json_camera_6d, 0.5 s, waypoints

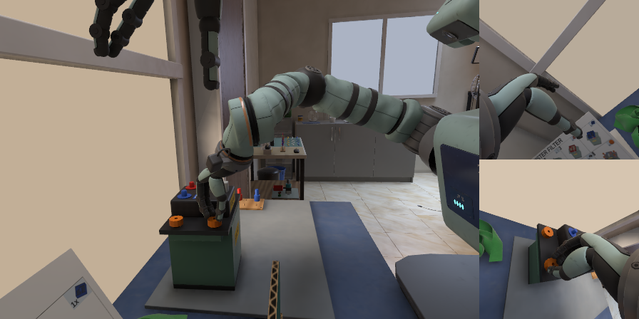R -49 102 550, 5 98 22, -68 -12 72, 14, tips 13 25 105, 20 53 105, 5 51 106. L -72 -88 262, -30 92 26, 94 33 -7, 81, tips 13 10 103, 18 -89 104, 3 -90 105. Base. Camera 413, -4 -98 -22
{"right": {"position": [-0.049, 0.102, 0.550], "rotation": [-0.733, 0.184, -0.654, -0.678, -0.123, 0.725], "gripper": 0.014, "thumb": [0.013, 0.025, 0.105], "index": [0.020, 0.053, 0.105], "middle": [0.005, 0.051, 0.106]}, "left": {"position": [-0.072, -0.088, 0.262], "rotation": [0.150, -0.221, 0.964, 0.942, 0.327, -0.072], "gripper": 0.081, "thumb": [0.013, 0.010, 0.103], "index": [0.018, -0.089, 0.104], "middle": [0.003, -0.090, 0.105]}, "base": [0.000, 0.000, 0.000]}

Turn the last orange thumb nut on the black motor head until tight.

{"right": {"position": [-0.047, 0.096, 0.552], "rotation": [0.225, 0.195, -0.955, -0.973, 0.097, -0.209], "gripper": 0.032, "thumb": [0.013, 0.017, 0.105], "index": [0.020, 0.061, 0.105], "middle": [0.005, 0.062, 0.105]}, "left": {"position": [-0.073, -0.088, 0.263], "rotation": [0.150, -0.222, 0.963, 0.943, 0.326, -0.072], "gripper": 0.081, "thumb": [0.013, 0.010, 0.103], "index": [0.018, -0.089, 0.104], "middle": [0.003, -0.090, 0.105]}, "base": [0.000, 0.000, 0.000]}
